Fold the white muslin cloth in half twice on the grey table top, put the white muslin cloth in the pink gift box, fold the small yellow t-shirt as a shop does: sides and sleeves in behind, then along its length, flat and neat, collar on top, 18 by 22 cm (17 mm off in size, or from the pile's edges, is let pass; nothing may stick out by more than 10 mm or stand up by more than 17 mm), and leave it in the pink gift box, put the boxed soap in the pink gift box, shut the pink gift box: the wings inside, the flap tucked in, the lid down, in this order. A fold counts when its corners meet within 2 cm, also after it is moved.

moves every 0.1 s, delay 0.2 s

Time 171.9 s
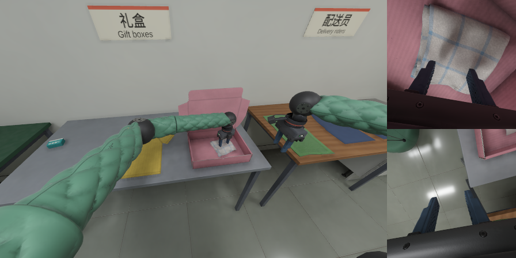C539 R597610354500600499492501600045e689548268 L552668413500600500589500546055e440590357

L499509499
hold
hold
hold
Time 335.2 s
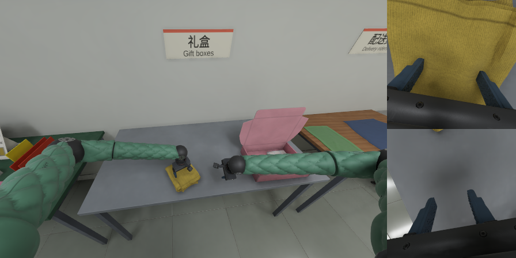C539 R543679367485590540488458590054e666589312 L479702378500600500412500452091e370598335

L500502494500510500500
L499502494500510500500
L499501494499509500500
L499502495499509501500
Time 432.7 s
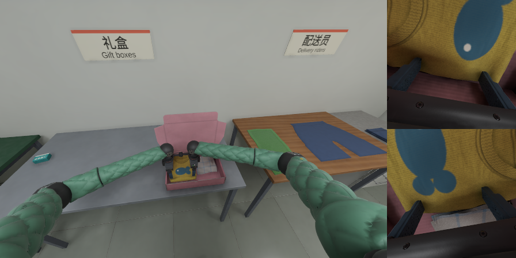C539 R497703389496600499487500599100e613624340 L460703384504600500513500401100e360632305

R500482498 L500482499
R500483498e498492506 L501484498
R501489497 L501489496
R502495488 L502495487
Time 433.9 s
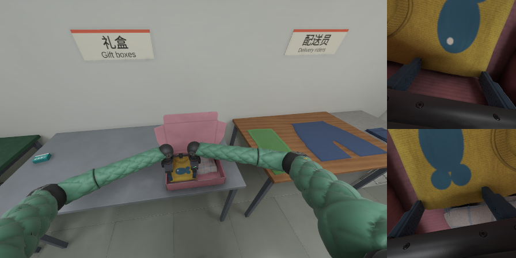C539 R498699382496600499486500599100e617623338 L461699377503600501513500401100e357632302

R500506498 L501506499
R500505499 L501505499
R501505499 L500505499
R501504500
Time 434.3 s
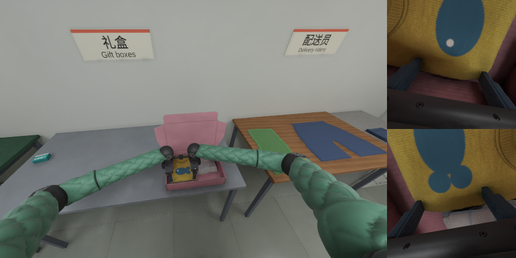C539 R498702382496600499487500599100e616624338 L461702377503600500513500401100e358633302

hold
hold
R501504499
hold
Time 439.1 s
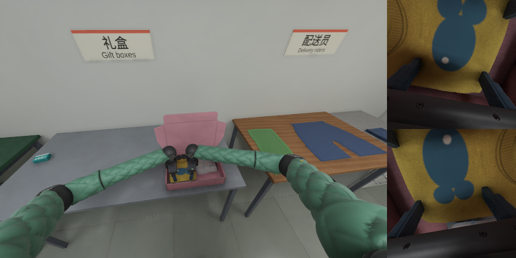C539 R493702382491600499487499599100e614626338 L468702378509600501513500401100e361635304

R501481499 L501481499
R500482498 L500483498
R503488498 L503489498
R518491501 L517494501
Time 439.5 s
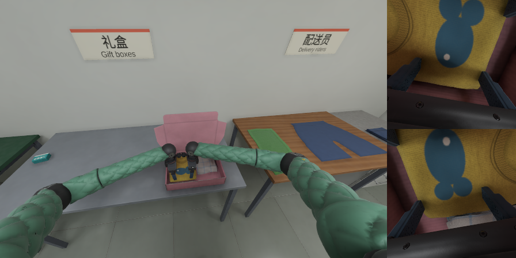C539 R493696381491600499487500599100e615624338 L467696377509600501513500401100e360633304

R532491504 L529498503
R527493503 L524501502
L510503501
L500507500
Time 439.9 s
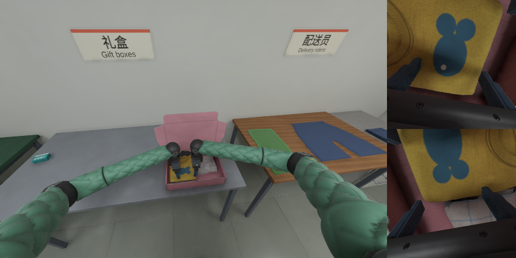C539 R502693382491600499487500599100e623621336 L476695379509600501513500401100e366635308

L498512499
L499512498
L500509499
L500507499
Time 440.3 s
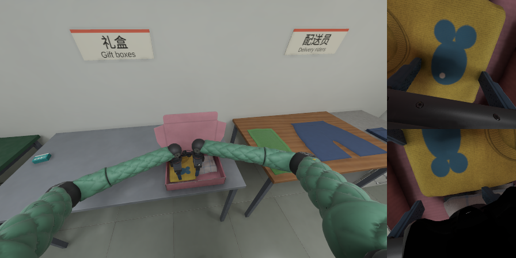C539 R502693382491600499487500599100e623621336 L476700379508600501513500401100e367636307

L500506499
L500505499
L500506499
hold
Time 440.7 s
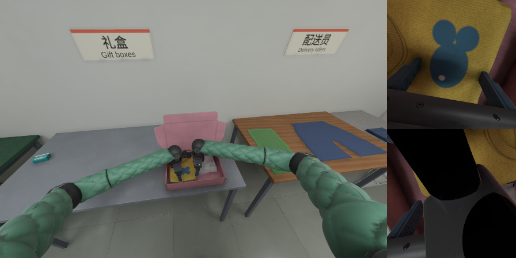C539 R502693382491600499487500599100e623621336 L476702379509600501513500401100e367637307

hold
hold
hold
hold
hold
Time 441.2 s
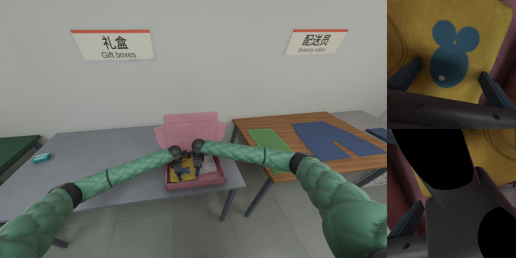C539 R502693383491600499487500599100e623621336 L476702379508600502513501401100e367637307

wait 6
L500498499
L500491499
L500484499
L500479498
L500482498
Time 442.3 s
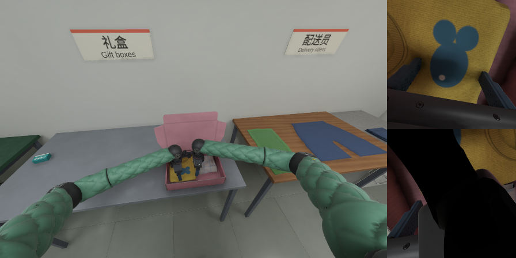C539 R502693382491600499487500599100e623621336 L476699379508600501513500401100e367636307

R499498498 L498486498
R491500498 L489485497
R482502497e482504508 L478479497
R473502496e475505511 L472476497
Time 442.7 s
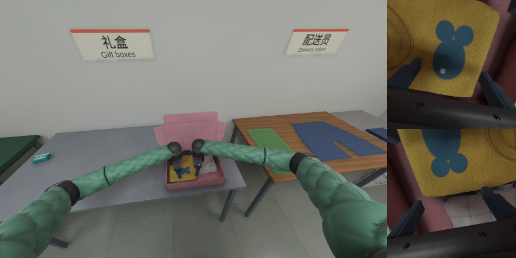C539 R502693382491600499487500599100e623621336 L475694379508600501513500401100e365634308

R468500495 L471476498
R467501495 L471475499
R472503495 L474477499
R483504497 L485484499
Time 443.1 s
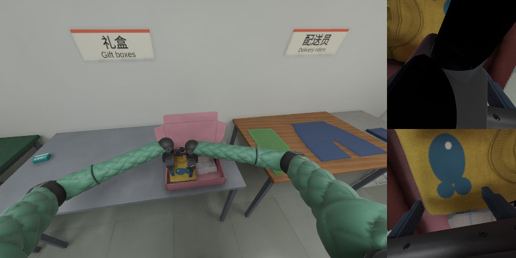C539 R489694380491600499487500599100e612624340 L462683378509600501513500401100e355627304

R494504498 L495493499
R501508499
R502512499
R501512499
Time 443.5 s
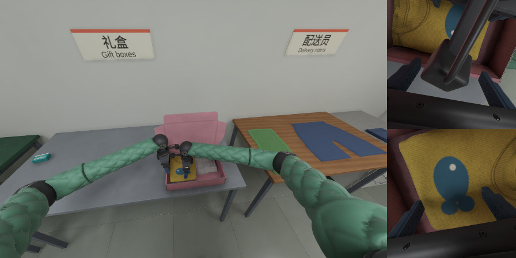C539 R485697380492600499487500599100e608626341 L459679378509600501513500401100e352625302

R500509499
R500507499
R501505499
R501505499
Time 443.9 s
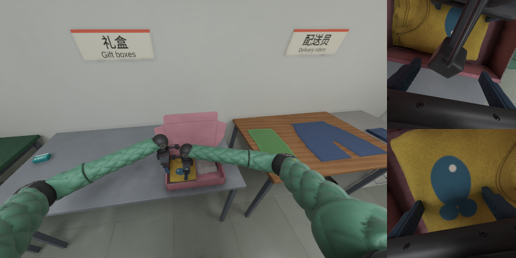C539 R484702380492600499487500599100e607628340 L458679378509600501513500401100e352625302

R501506499
hold
hold
hold
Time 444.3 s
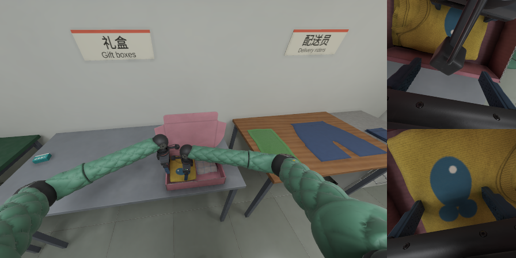C539 R484702381491600500487499599099e607628340 L458679378509600501513500401100e352625303

hold
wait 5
R501500498 L501490503
R501493498 L502481506502500500500
R502481499 L504475508
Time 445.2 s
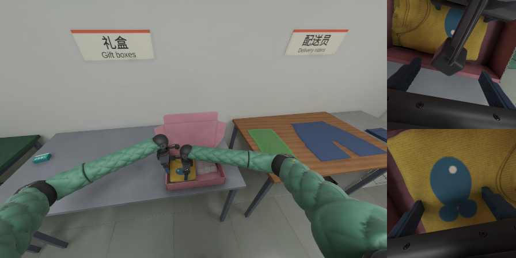C539 R485702380492600500487499599100e607628340 L458678379509600501513500401100e352625303

R503468499 L505475507502500501500
R506460501501500500500e506483508 L505476507503500501500e505490513
R509461503502500501500e508482508 L504482504
R512462508503500501500 L503486503502500500500
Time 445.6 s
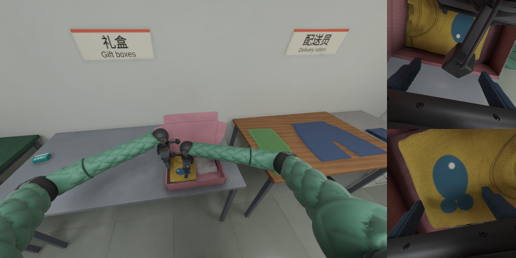C539 R485694380491600499487500599100e609625340 L460670381508600504513503401100e353622305

R513465509 L504489503
R513465510502500500500 L504491502
R515465511502500500500 L503492502501500500500
R515465511502500500500 L502493501
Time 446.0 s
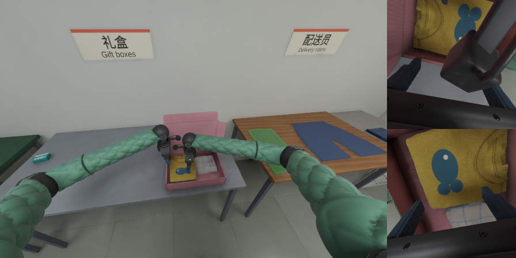C539 R489678383491600503487496599100e614618343 L461664383508599506513505401100e353619308

R514468509 L502493500
R511474507501500500500 L502494500501500501500
R507481505 L502496500
R504491501
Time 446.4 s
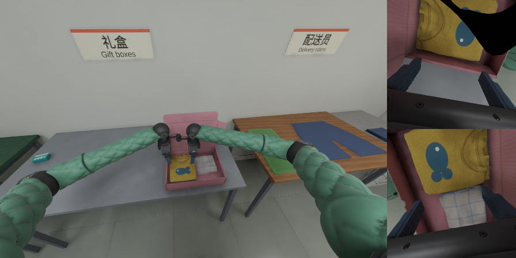C539 R496664388490599505487494599100e620609344 L461662384508599508513507401100e353619309

hold
hold
R500499499 L500498499
hold
hold
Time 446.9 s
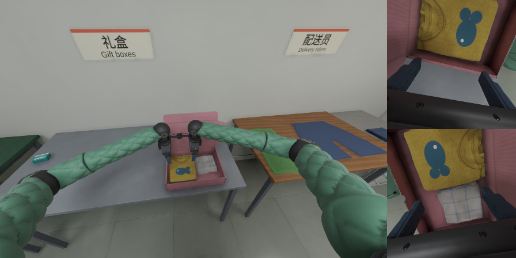C539 R497662389491599505487493599100e621608344 L462662384507599508513507401100e353618309

B500501500
B500506500
B500514500
B500522500
B499528500
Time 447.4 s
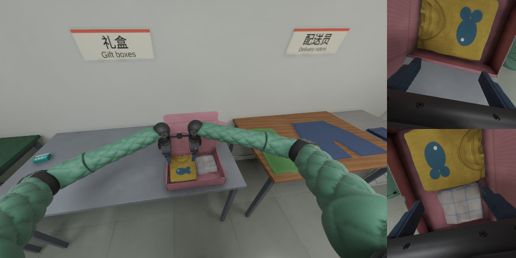C539 R496662389490599505487493599100e620608344 L461661384507599508513507401100e353618309

L497499499 B499535501
B499541501
B500548501
B499553501
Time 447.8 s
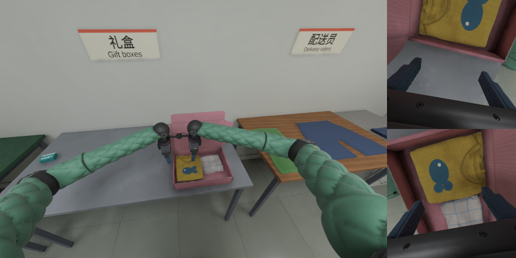C539 R496662389490599505487493599100e622608344 L461662384507599508513507401100e355618309

B499556501
B499557502
B499561502
B499563502
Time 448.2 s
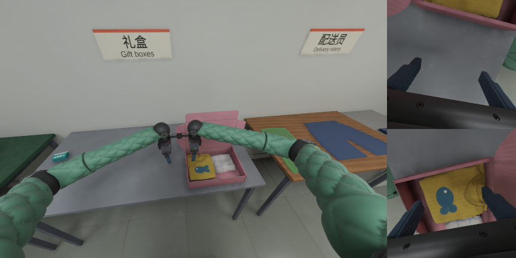C539 R497662389491599505487493599100e621608344 L462662384507599508513507401100e354618309

B499563501
B499562502
B499560501
B499556501
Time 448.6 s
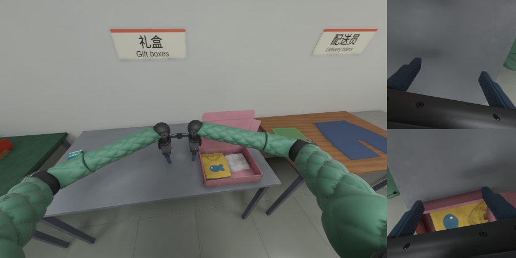C539 R497662389491599505487493599100e621608344 L462662384507599508513507401100e354618310

B499553501
B499550502
B500545501
B500539501
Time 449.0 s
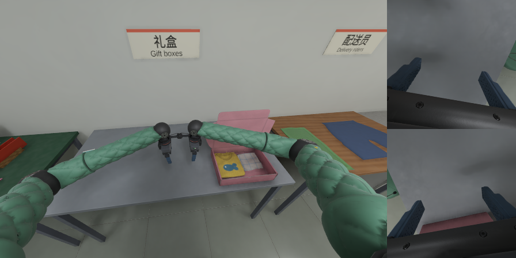C539 R497662389491599505487493599100e621608344 L462662384507599508513507401100e354618310

B499533501
B499526501
B500518500
B500510500
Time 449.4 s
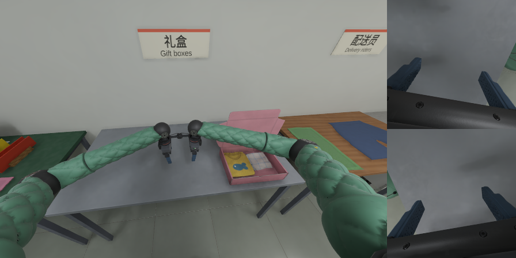C539 R497662389491599505487493599100e624608344 L462662384508599508513507401100e356618310

hold
hold
hold
hold
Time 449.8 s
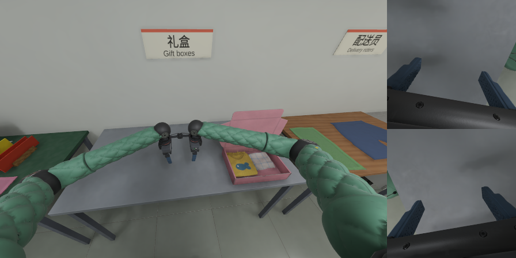C539 R497662389490599505487493599100e622608343 L462662384507599508513507401100e354619310

hold
R505495499500500502500 L487499502500496500500
R512492499499500505495 L474498505500492500500
R518489499499500508500 L462498508499488500500
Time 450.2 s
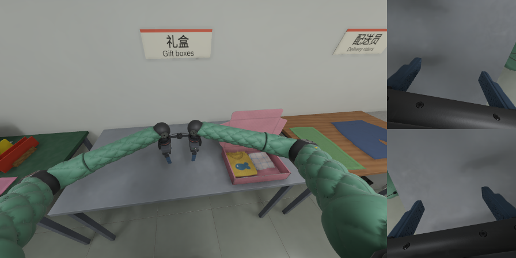C539 R497662389490599505487493599100e621608344 L461662384507599508513507401100e353618309

R521487498499500509495 L454499510499486500503
R523486498498500510500 L449499511499484500500
R523486499498499510496 L449500511499484500500
R523487499498499511500 L448499512499483500500
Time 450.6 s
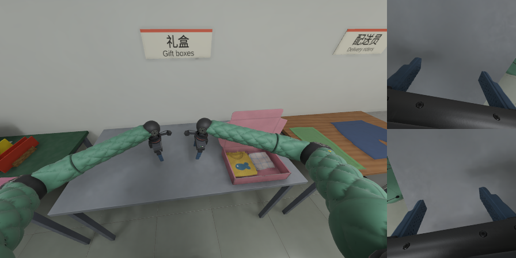C539 R505657389478597503488494599092e633607336 L442662389506600508533506406103e344615301

R522487499498500511497 L449500512499483500500
R523487500498500511500 L449499512499483500500
R523487499498500511496 L449500511499482500500
R522487499498500511500 L450499511499482500500e490492491
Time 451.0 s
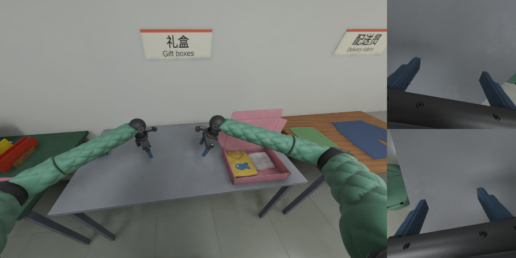C539 R515652389463593500488495599085e646606327 L420662395504600507555504417103e336612293

R523487499498500512496 L449500511499482500503
R522488499498499512500 L451499511499482500500
R521488499498499511496 L452500510499482500500
R520488499498500512500 L453500510499481500500
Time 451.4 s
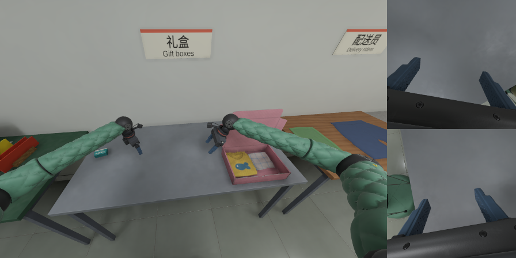C539 R524647389448585497488496599077e656605317 L399663400503600506575502434105e331609288

R521489500498500512497 L454500509499481500500
R520491500498500512500e512499484 L457500508499481500500
R518491500498500512496 L459500508499482500500
R518491500498500512500 L461501508499482500500
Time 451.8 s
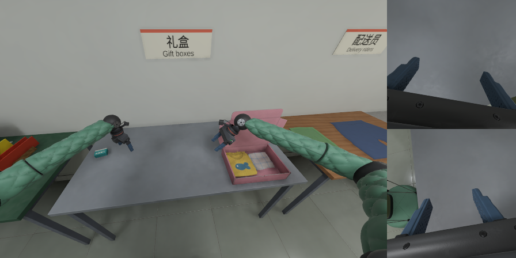C539 R532643390434575495489497599070e663604308 L380663404502600505590501457106e328607284

R518492499498499511496 L462501507499482500500
R520492500498499511500 L458501507499483501500e501497505
R520491500498500510497 L454502508499485501500
R522490501499500510500 L450504509500486500500
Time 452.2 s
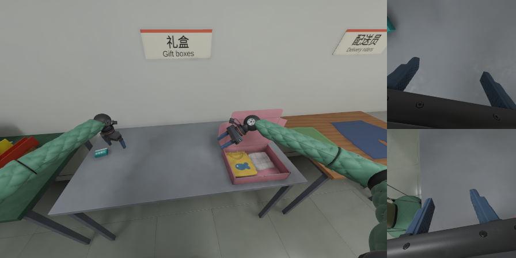C539 R540640390423563492488498599062e668604301 L363664408501600504598500481106e327606283

R522490501499500510496 L451507509500486500503
R522491501498500510500 L450510508499486500500
R523491501498499510497 L452512508499486500500
R522492501498499511500e501505493 L452514508499485501500
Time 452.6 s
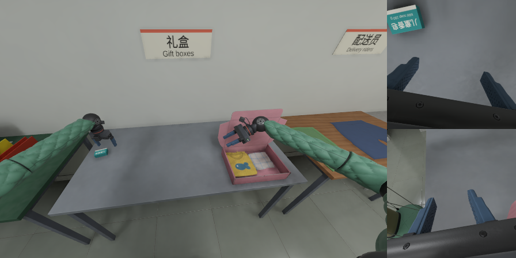C539 R548636391416553491489498599055e671604295 L344667411501600503600499500109e326605283

R522492500498500512495 L452517508499484501500
R522492501498500512500 L455519507500484500500
R521494500498500512500 L458521506500483500500
R516496500498500511500 L468518503499486501500
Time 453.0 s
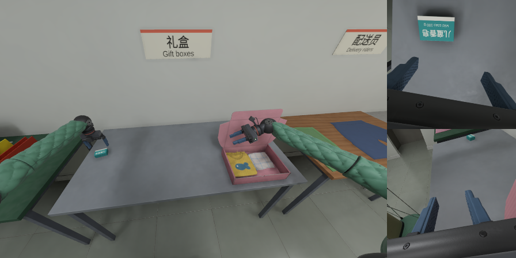C539 R557633391408539490488499599047e674604290 L324674415501600501598499522109e329606287

R510498499499500508500 L481512502500490501500
L491505500
R501498499500499501497
R500498499500500500497 L501499498500500500500
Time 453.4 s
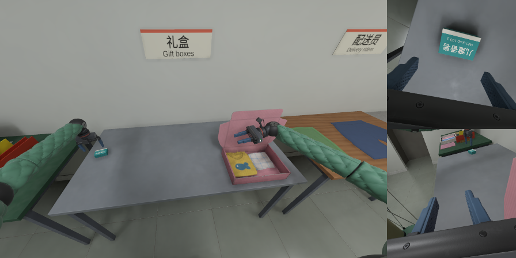C539 R563633392404526489488500599047e674607285 L312681416500600500592500539109e333608291

R500499499500500500500
hold
hold
hold
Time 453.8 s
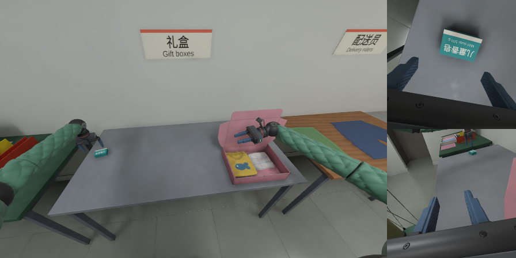C539 R563632392404526488488500599044e674608286 L312681416500600500592500539109e333608292

hold
L500497499
R499499499
hold
L500499499
hold
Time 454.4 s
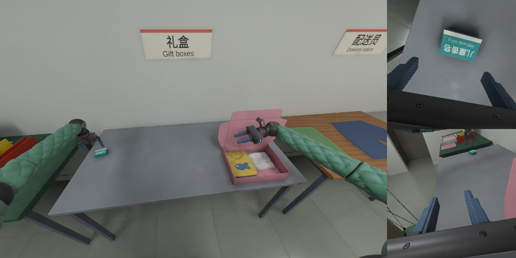C539 R562633392404526488488500599044e674608286 L312681417500600500592500539109e333608292

L500499499
L501502502
R501498498 L502507505
L503512509500501500500e517503524
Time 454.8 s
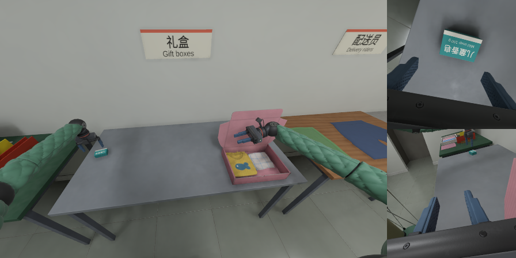C539 R562633392404526488488500599044e674608286 L312681417500600500592500539109e333608292

R501499499 L503515511
L503517511500501501500
L503519507
L501519504501501500500
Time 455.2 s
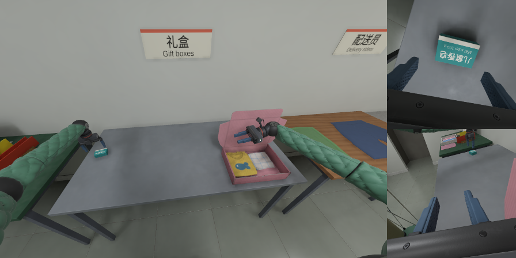C539 R562632392404526488488500599044e674608286 L312686420501600500592499538109e336609297

L500520501
L500521499
L501520500
L501516500
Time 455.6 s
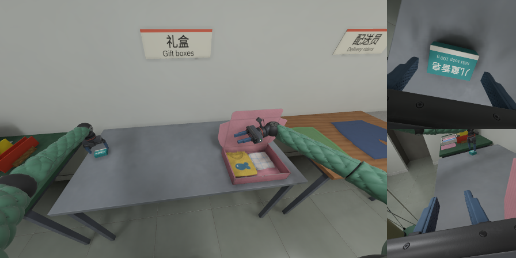C539 R562632392404526488488500599044e674608286 L313695423500600500593499537109e341612301

L500510499
L500504498
hold
hold
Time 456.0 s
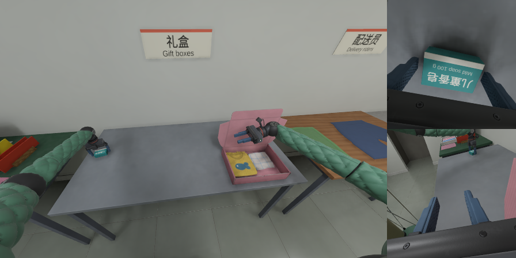C539 R562632392404526488488500599044e674608286 L313703423500600500593499537109e345614304

hold
L501498499500500500497
hold
hold
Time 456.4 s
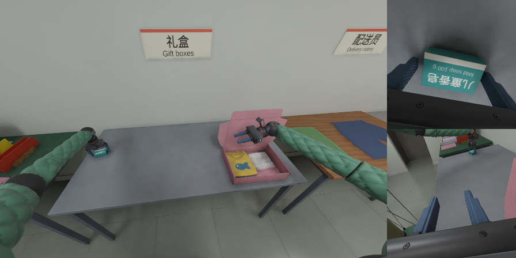C539 R562632392404526488488500599044e674608286 L313703423500600500593500537109e345615304

L500498498500500500497
hold
L500498498500500500497
hold
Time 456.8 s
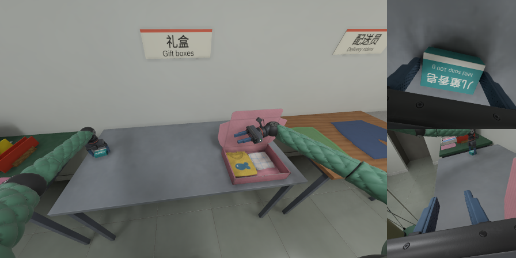C539 R562632392404526488488500599044e674608286 L313703423500600500593500537103e345615304

L500498499500500500497
hold
L501498499500500500497
hold
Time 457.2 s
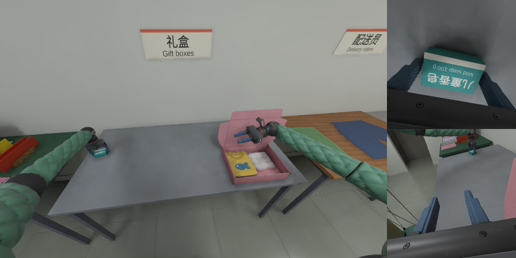C539 R562632392404526488488500599044e674608286 L313703423500600500593500537097e346614304

L500498498500500500497
hold
L500498498500500500497
hold
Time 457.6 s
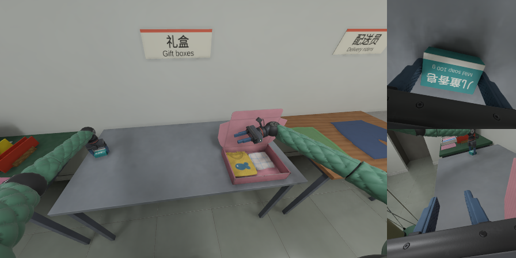C539 R562632392404526488488500599044e674608286 L313703423500600500593500537091e345614304

L501499499501500500497
hold
L500499498500500500497
hold
